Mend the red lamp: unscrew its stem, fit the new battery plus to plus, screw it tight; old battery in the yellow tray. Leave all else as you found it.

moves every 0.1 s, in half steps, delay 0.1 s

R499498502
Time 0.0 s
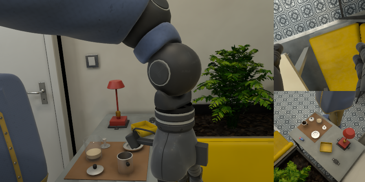C512 R514572323499600500548500588152t500408677i515590678m485590678e414465277

B500500503
B500502511
B500504521
B499505531
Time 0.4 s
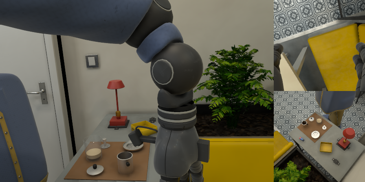C512 R516572327499600501546500589152t500408677i515590678m485590678e416465278

B499506541
B499508550
B499510558
B499511565
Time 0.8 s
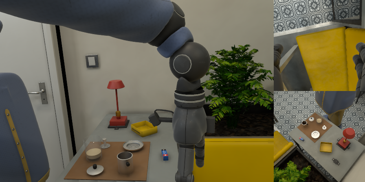C512 R528572353499600501534500594152t500408677i515590678m485590678e433465291

B499511570
B498512575
B498513578
R497496503 B498513579
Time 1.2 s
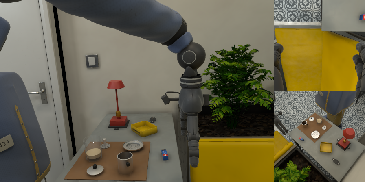C512 R538572399499600500512500599152t500408677i515590678m485590678e459465316

B498513579
B498513577
B499512574
B499511570
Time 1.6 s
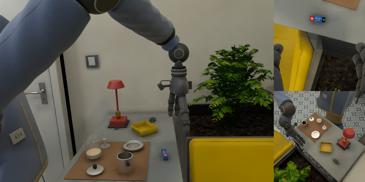C512 R539572444499600500491500600152t500408677i515590678m485590678e481465351

B498511564
B498510556
B499508549
B500506540
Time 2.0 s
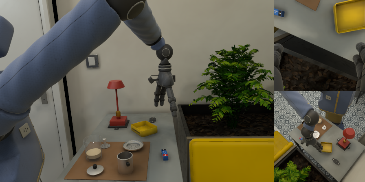C512 R531572486499600499472500596152t500408677i515590678m485590678e492465383

B500505530
B500503519
B500501509
hold
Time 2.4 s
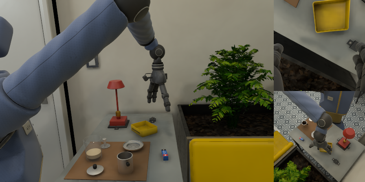C512 R524572505499600499463500593152t500408677i515590678m485590678e495465399

hold
hold
hold
R489486507500504500500t500507500i500494500m500494500
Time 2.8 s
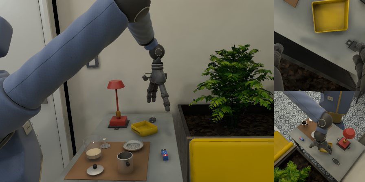C512 R524572506499600500462500593152t500408677i515590678m485590678e496465400

R476470513500508500500t500512500i500488500m500488500e479474511
R458448521500512500500t500511500i500489500m500489500e459452519
R445428529501516498500t500509499i500490499m500490499e458454521
R438420535501518498500t500507499i500490499m500490499e460460521
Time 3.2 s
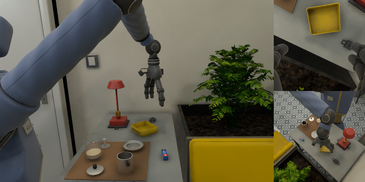C512 R518564509499600500469500595135t500420677i515578679m485578679e491459402

R436418534500520500500t500506500i500489500m500489500e443448526
R436420534500522500500t500506500i500495500m500495500e440448529
R431420536500522500500t500507500i500496500m500496500e449458528
R428430539500524500500t500500501i500496500m500496500e444456530
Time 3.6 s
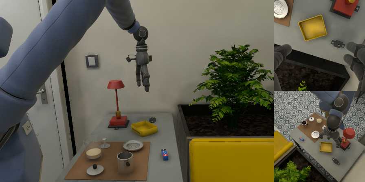C512 R504547516501600500485500599117t500428677i515568678m485568678e478448406

R422438544500526500500t500510502i500487501m500487501e445462533
R412452547499528502500t500502500i500499500m500499500e463480536
R410466548501528503500t500508500i500495500m500495500e474490535
R411480550502528501500t500498498i500506499m500506499e463482536
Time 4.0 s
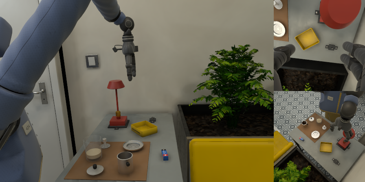C512 R487535526500600500505500600104t500435678i515561679m485561679e467440413

R414490547500528500500t500498499e469488538
R432496535500522500500e489500530
R458500523501514503500i500502500m500502500e502506518
R481500510501506503500e505506508
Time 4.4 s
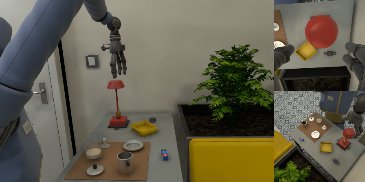C512 R471533534501600499524500597109t500433677i515565678m485565678e460437421

hold
hold
hold
hold
hold
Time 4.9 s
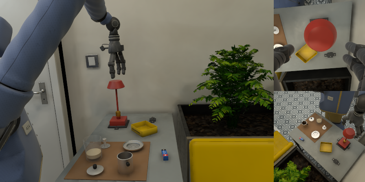C512 R470534535500600500525500597110t500433677i515566678m485566678e461437421

R497498503
R494496504
hold
hold
hold
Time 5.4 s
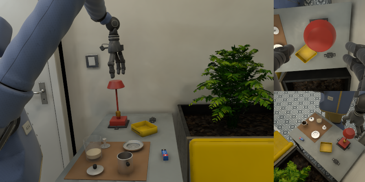C512 R469533536500600500525500597110t500433677i515566678m485566678e460437422

R489512502
R481530506
R482554508
R485570505e538532512
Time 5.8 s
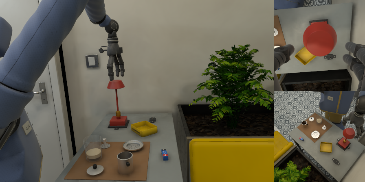C512 R467538536500600500525500597110t500433677i515566678m485566678e462439422

R490562503e533528508
R494542500t500505500i500495500m500495500e526522505
R496520500t500513500i500487500m500487500
R497506501500498500500
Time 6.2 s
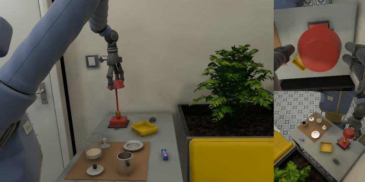C512 R466550536500600500525500597105t500436677i515563678m485563678e469444424

R497498501t500504500i500497500m500497500
Rt500512500i500492501m500492501
Rt500523498i500485500m500484500
Rt500524498i500483500m500482500
